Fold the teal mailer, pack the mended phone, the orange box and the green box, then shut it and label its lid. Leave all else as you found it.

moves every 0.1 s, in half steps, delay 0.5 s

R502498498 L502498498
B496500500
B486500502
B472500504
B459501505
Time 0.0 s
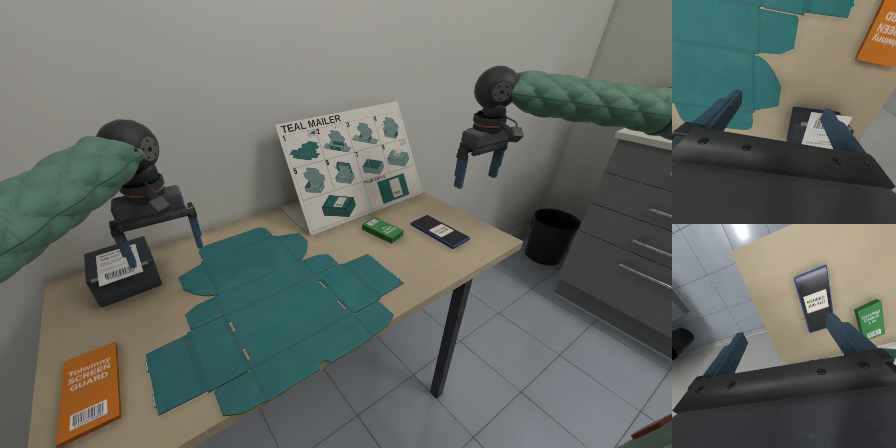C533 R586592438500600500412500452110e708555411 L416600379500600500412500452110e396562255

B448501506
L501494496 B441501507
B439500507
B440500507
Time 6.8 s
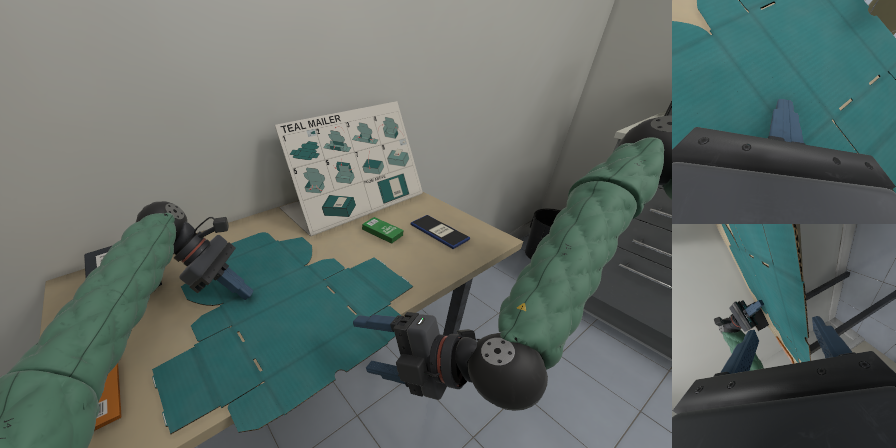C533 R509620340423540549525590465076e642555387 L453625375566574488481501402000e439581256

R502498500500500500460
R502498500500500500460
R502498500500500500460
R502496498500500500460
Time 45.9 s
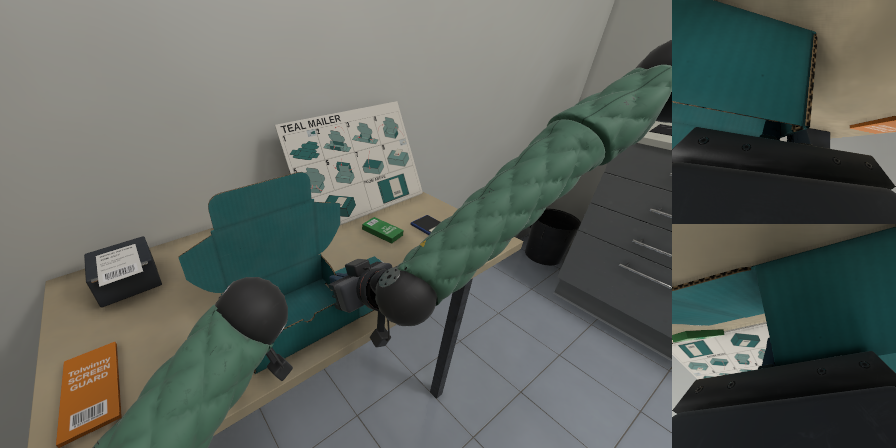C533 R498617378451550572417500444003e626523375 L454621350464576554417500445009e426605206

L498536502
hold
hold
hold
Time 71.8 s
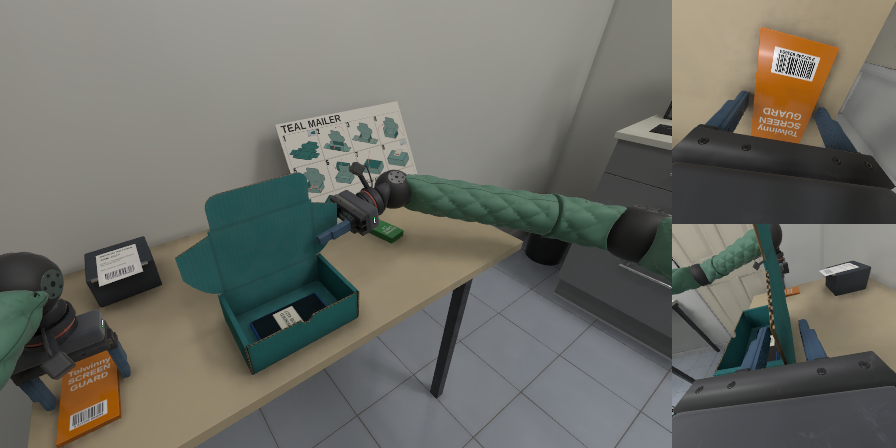C533 R485596387418518446445500583041e652601386 L399627326500600500414500448077e423589203

R502498500500500500500
hold
hold
hold
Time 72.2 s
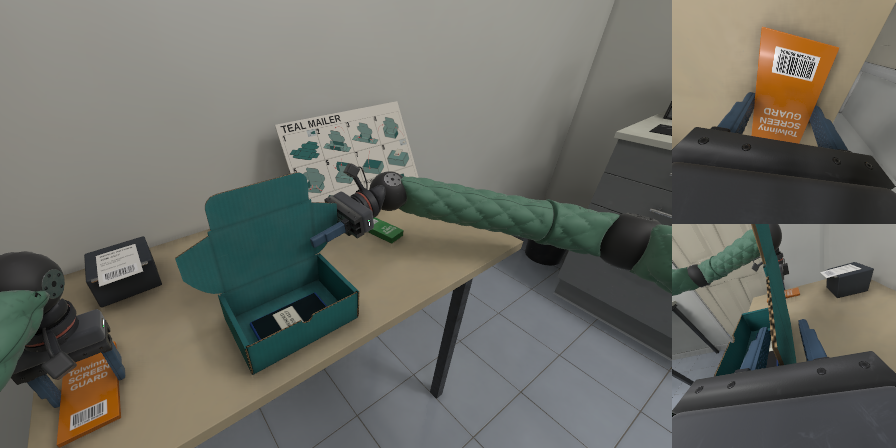C533 R483596386418518446445500583041e651602386 L399627326500600500414500448076e423589202

hold
hold
hold
hold
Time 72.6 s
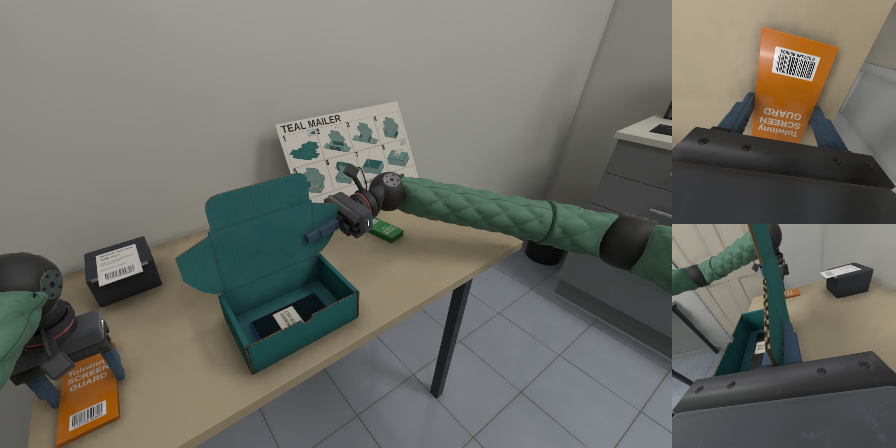C533 R483596386418517446445500583003e651602386 L399627326500600500414500448075e423589202

L504496499
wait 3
L506460499500498500500
L512426500500494500500
R504496499 L526416499500482500500
L542432498500468500500
L558450496500456500500
L574458493500444500500e500496512
L582466493500438500500e500496512
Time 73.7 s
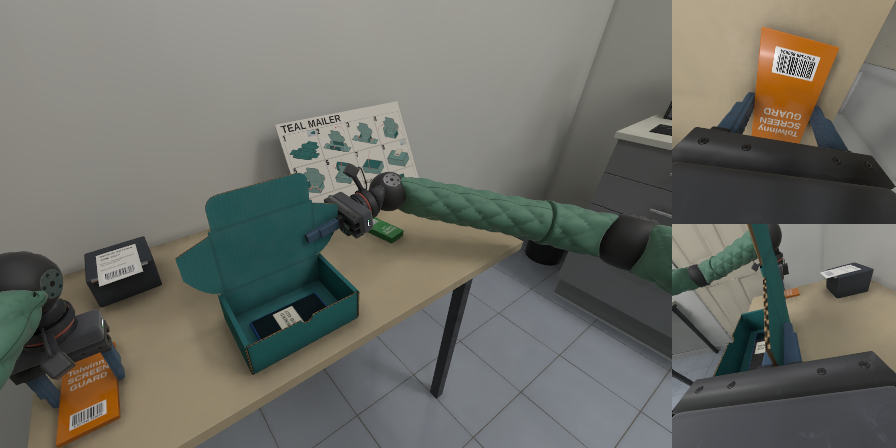C533 R483596386418517446445500583003e651602386 L400622326500600500415500447075e423587203

L584468493500436500500
L587468497500434498500e501490514
L588470502500436498500e500474522
L589474519500436500500e503482536
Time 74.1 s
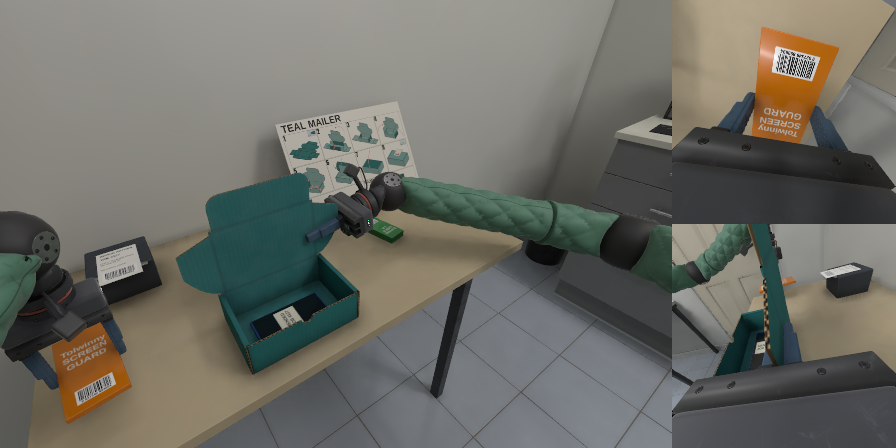C533 R483596386418518446445500583003e651602386 L408610326500600500428500431075e423585203

L595480536500436500500e506478558
L599486553500436498500e509474574
L601492565500438500500e514484587
L598494570502448500500
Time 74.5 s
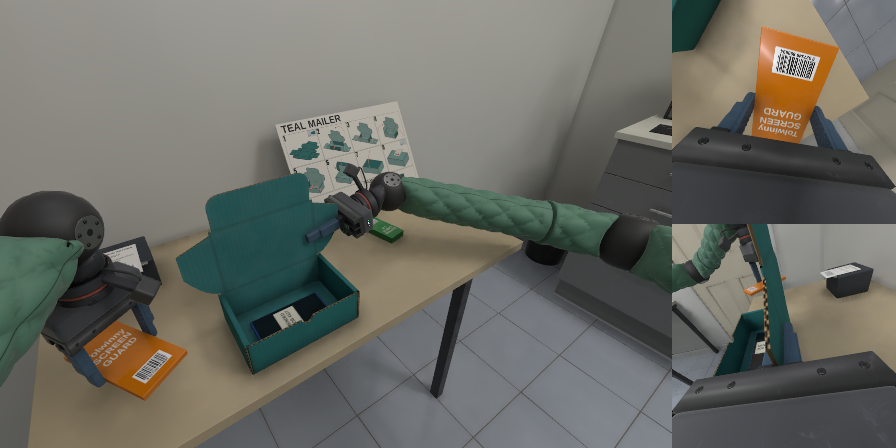C533 R483596386418518446445500583003e651602386 L427604325500600500472500404075e422581203

L594502569502456500500
L586504570500466500500
L584508573500474500500
L581510569500482500500e533510591
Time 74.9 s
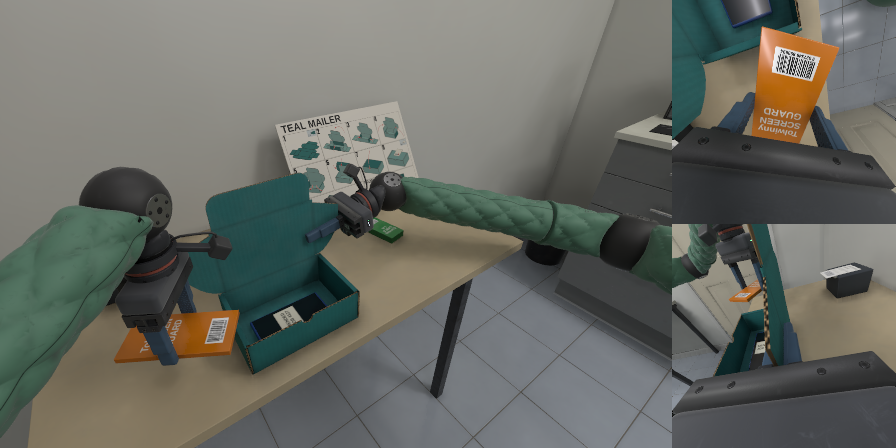C533 R483596386418518446445500583003e651603386 L447600333500600500519500402075e424575216

L576510562502484500500e534506585
L547506539
L519502512
L502496498
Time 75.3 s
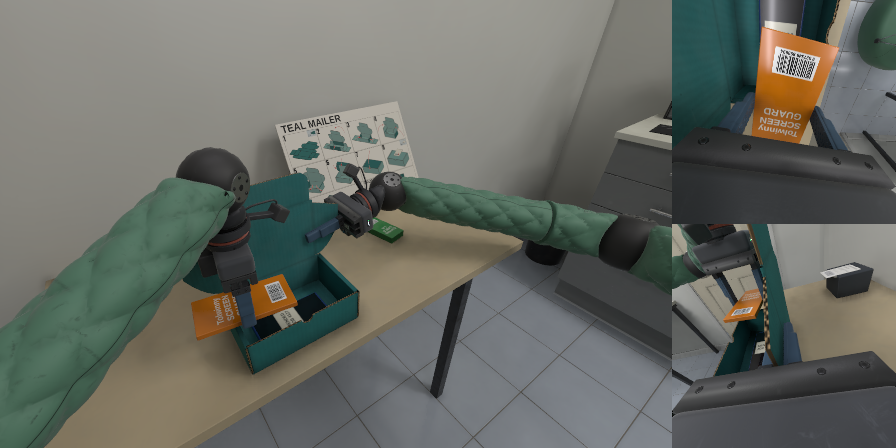C533 R483596386418518446445500583003e650603386 L465602349500600499547500412075e429577234

L499496496500500500500
hold
hold
L500528500
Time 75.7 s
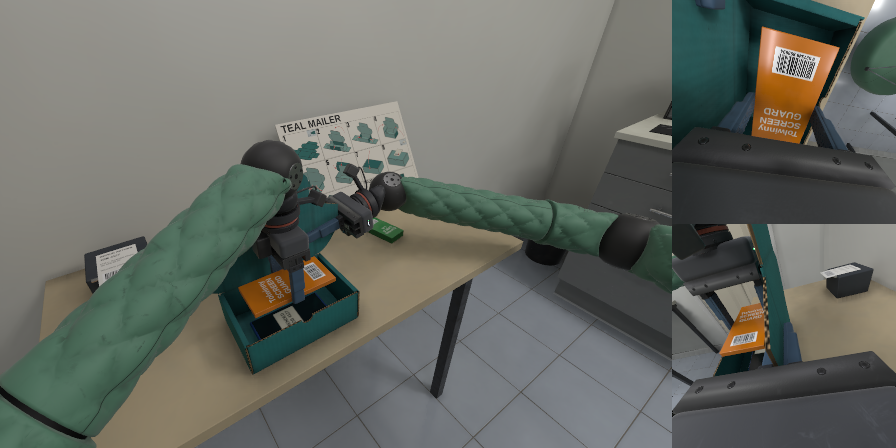C533 R483596386418518446445500583003e650602386 L478604360500600500555500417075e433577245

L498558498
L498574498
L500568498
L504554497e505528505
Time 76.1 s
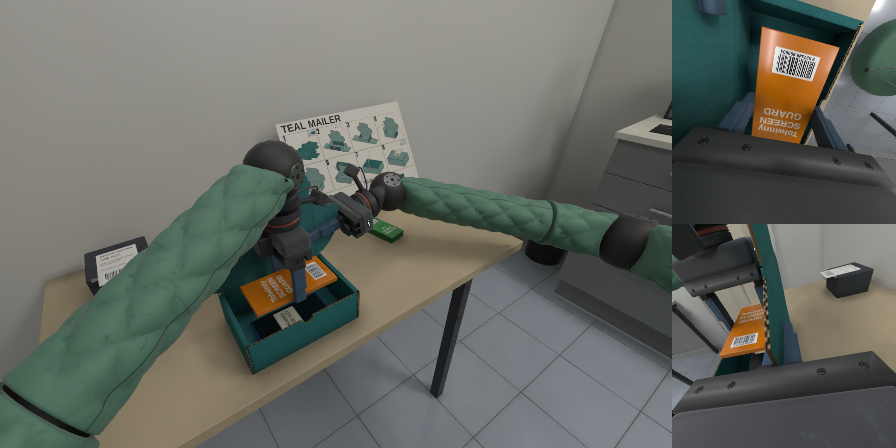C533 R483596386418518446445500583003e651602386 L478604360500600500555500416075e433577245

L504536499500498500511e503516504
L502516500e503510505
Le504510507
hold
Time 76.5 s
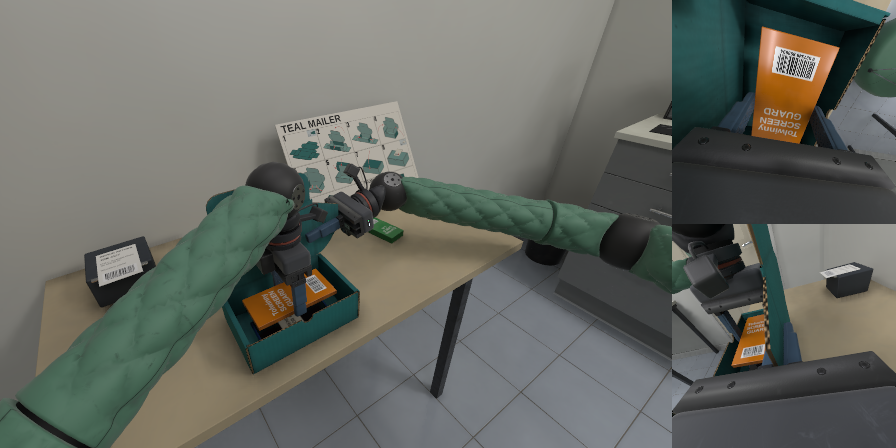C533 R483596386418518446445500583003e651602386 L477614360500600500555500416075e433582244

hold
hold
R502496498500500500527 L502454500
R509496502 L500414498502500500460
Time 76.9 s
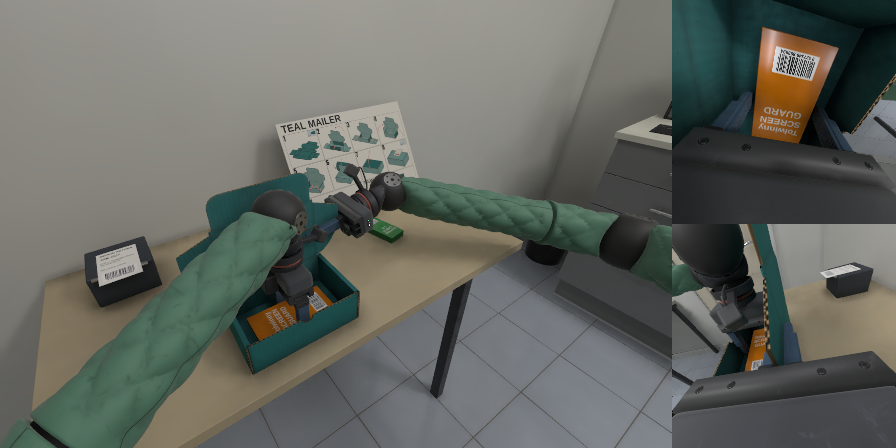C533 R483596386418518446445500583003e651602386 L477624359500600500556499417086e432585242

R539496523 L490400490505500495460
R573496546e543510499 L478418480508500488460
R587496556e555506499 L459440470512500479500
R584498552503500495500e551490502 L443458459519500472476
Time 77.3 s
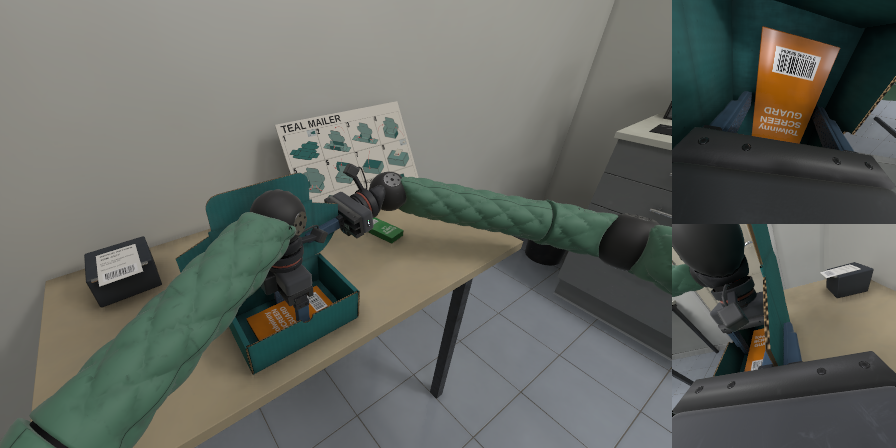C533 R483596386418518446445500583003e651602386 L477623359500600500556499417086e432584243

R575502540511500482500e542462508 L429474451522500467500
R571500530520500469500 L420476449523500465500
R562498514528498458500 L425478454525500462500
R561502508535498450500 L431480463527500460500
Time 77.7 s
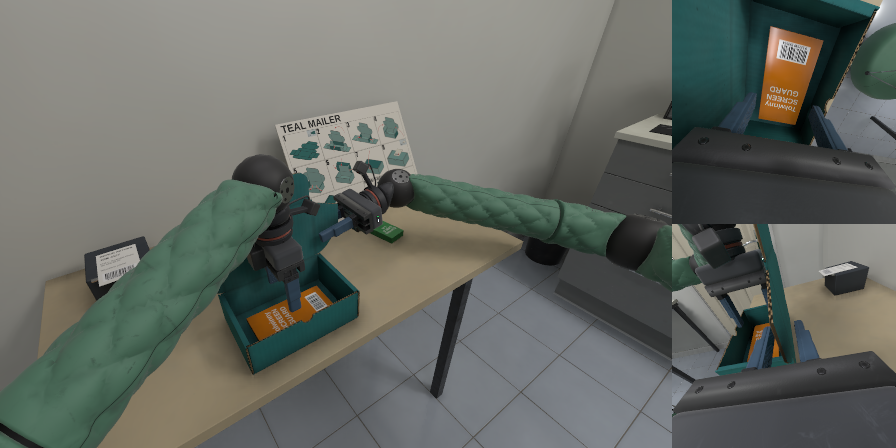C533 R493596392418518446445500583030e661602386 L473604357506600504556500417053e429579236

R558502507536498446500 L439486480528500458500
R559504510536498446540e490390502 L444492495530500455500e501546457
R551504512535494452540 L449494508531500453500
R546504517534486458540 L450494516533500450500
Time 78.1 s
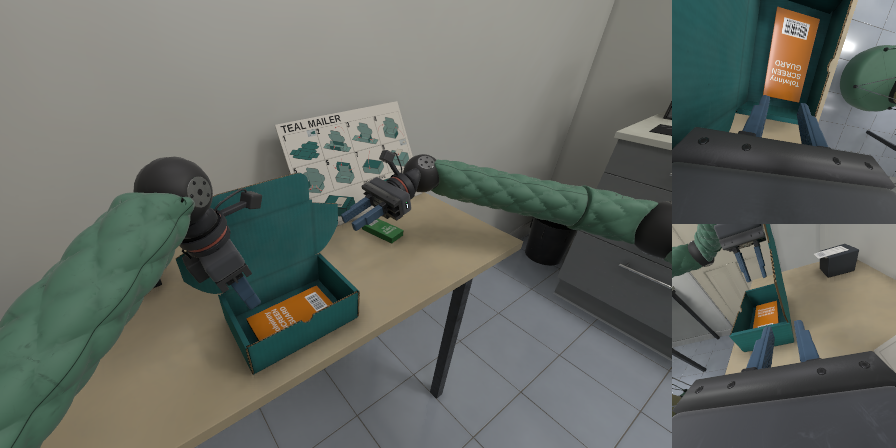C533 R509597400422535449445500584030e672588388 L458599347530593520555500417040e424586214

R535508521531472471524 L455496521533500450500
R522508528529458482500 L456496523533500450500
R513510532525446491500e441492502 L458496523533500450500
R507508535522440498500 L459496521531500453500
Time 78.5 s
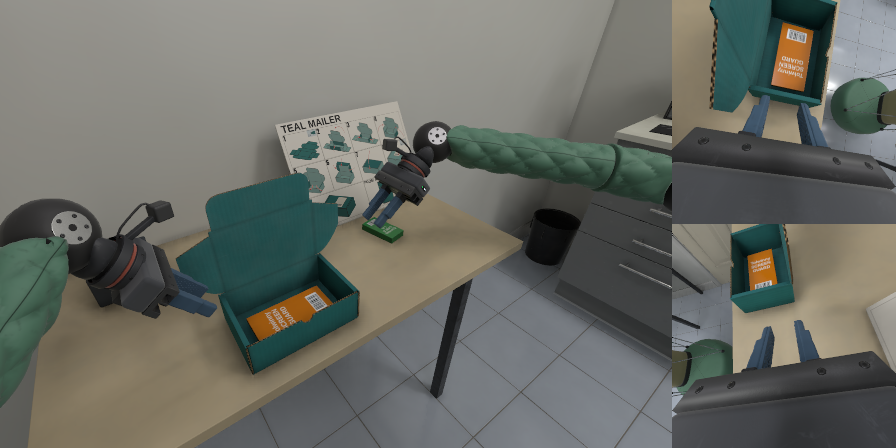C533 R521598402443573462444500583037e673566389 L445597344556574538555500417040e424594202

R505510536522438498500 L476496511520500469500
R505512536520440498500 L495496503508500488500
R505508534520440498500
R507508535520440500500e443502499
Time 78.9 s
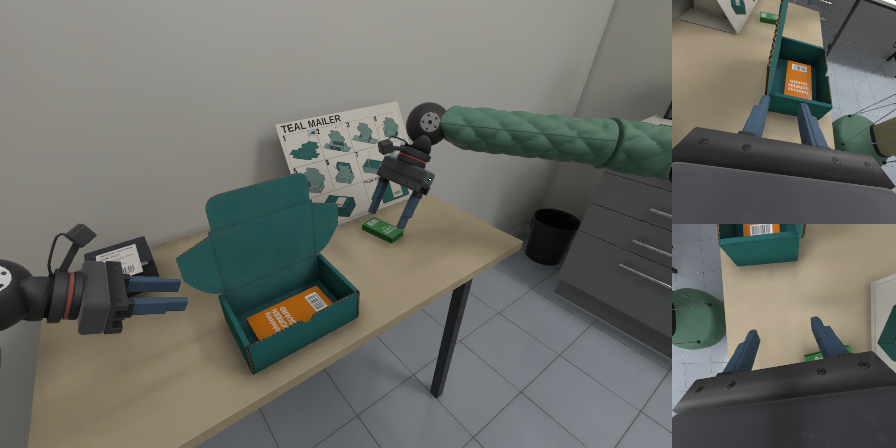C533 R527600407466589470426494567072e666559389 L434596348577539551555500417040e427608202

R505510536522440500500e447500499
R506510538522440498500e450498496
R504512538520440498500e450502496 L504498499
R504510538520438500500e456504497
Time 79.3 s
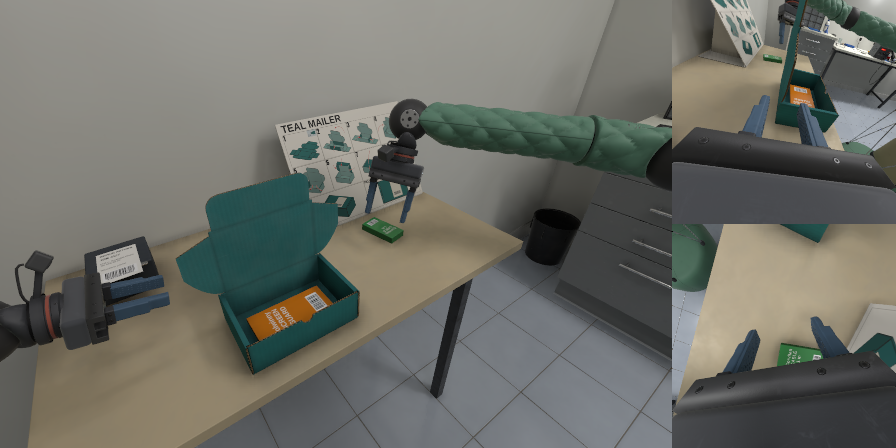C533 R527603416481594472404488526072e657560389 L429596350582517555556500417040e429614204

R506510538522438500500e463502497
R507512535522440498500
R506516531518448498500
R506528527516456499500
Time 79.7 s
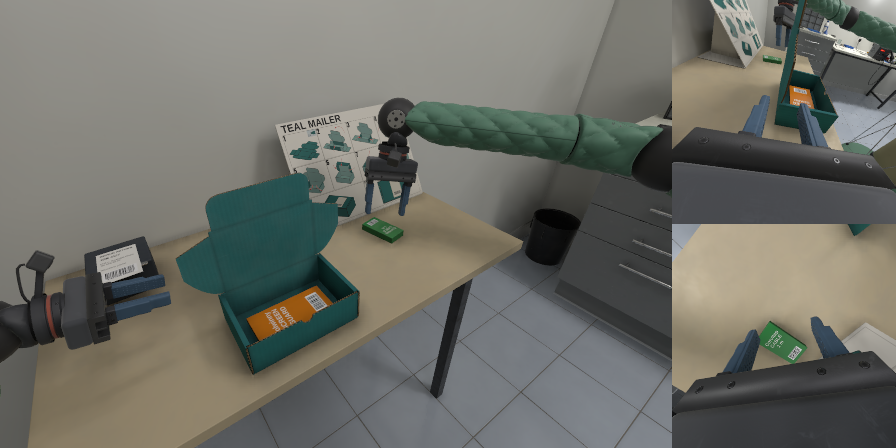C533 R528605423492598480403488481072e650558388 L429596350582517555556500417040e429614204

R504544520512470500500
R504552509506484501500
R505536503502492502500e484524501
R502512502e480510500
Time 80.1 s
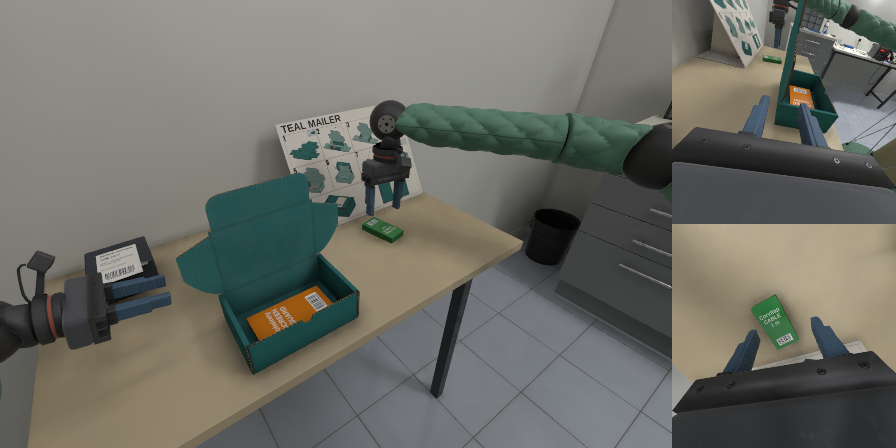C533 R529608432499600493420495440072e647558388 L429596350582517555556500417040e429614204

hold
hold
hold
hold
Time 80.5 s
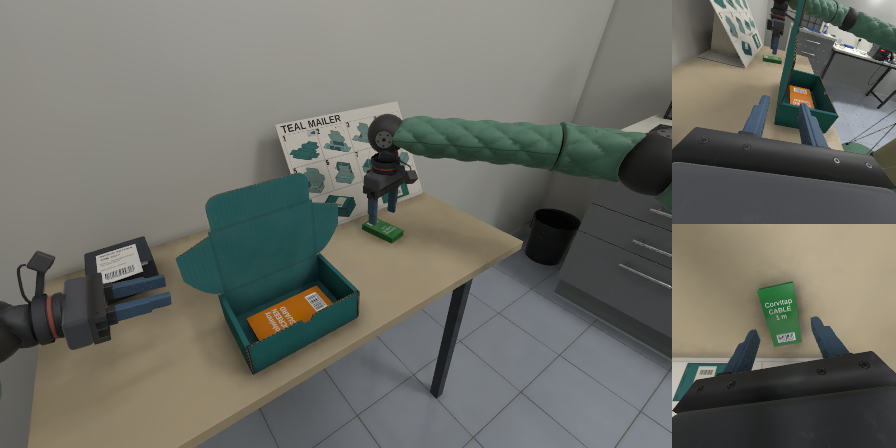C533 R529618435500600500433500425072e648562388 L429596350582517555556500417040e429614204

R504514497500506500500 L540496525
R505532497500512500500 L575496550500502500500e510512549
R506540499 L592496561e512514557
R502532502500504500460 L583494555e513514553
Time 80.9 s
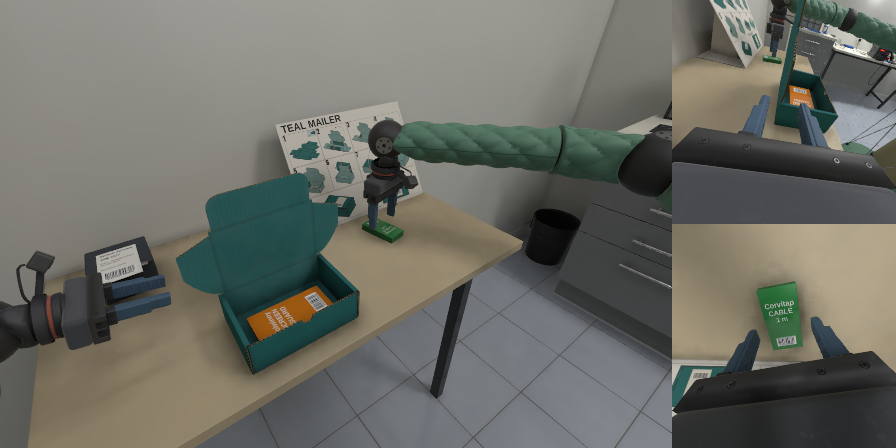C533 R529618435500600500434500425072e648561388 L429596350582517555556500417040e429614204

R500514498500500500460 L563496538e513514542
R501502496500500500460 L541496522e509508533
R504496497500500500460 L522496510e507506523
R504496499500500500490
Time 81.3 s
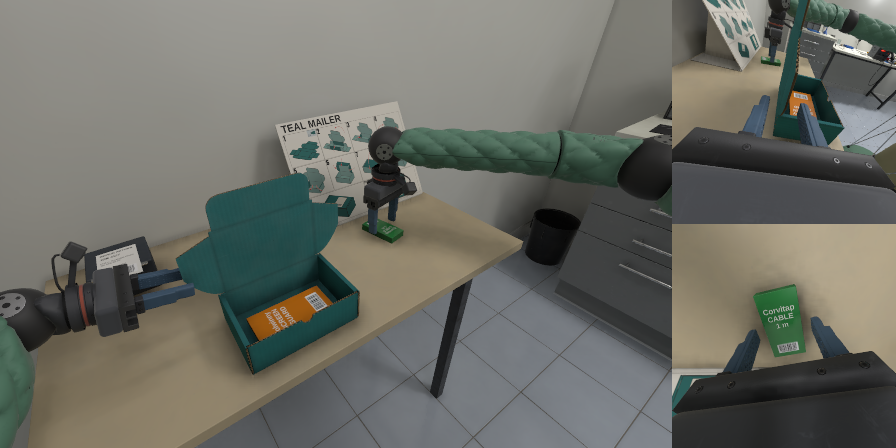C533 R529623435500600500430500428072e648563388 L439596357582517554555500416040e429615208

R502496500500500500490
R502498500500500500490 L502496498500500500460
hold
L502496500
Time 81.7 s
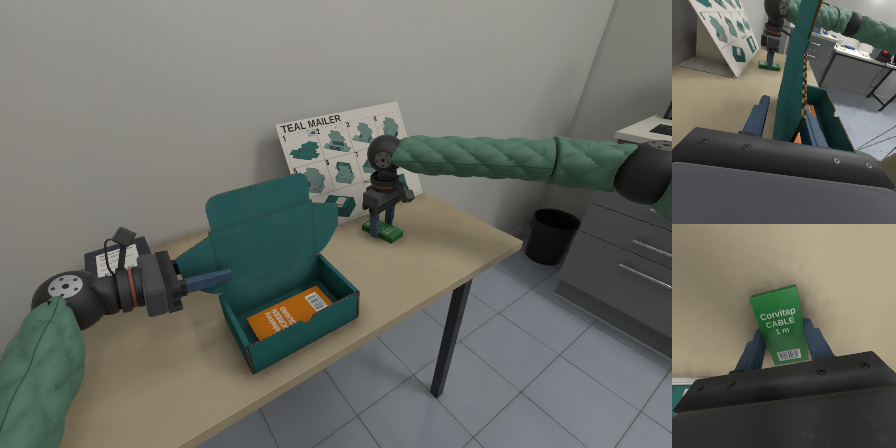C533 R529627435500600500430500429050e647565389 L451596364582517554555500416040e431616214

hold
hold
hold
hold
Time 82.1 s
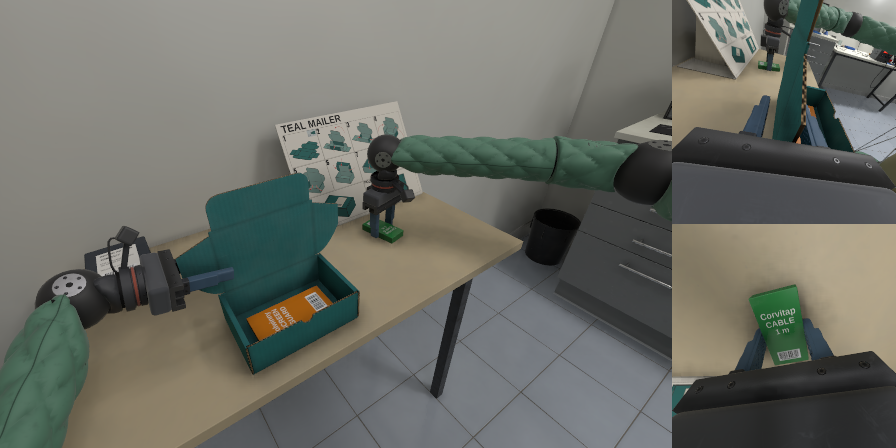C533 R529627435500600500430500429050e647565389 L451596364582517554555500416017e431616214

hold
R503462495500502502500
R502430489500506502500e489472496
R500420471500516500500e487468497
R500434451500528500500e495474497
R500452429500542500500
R499464413500552500500
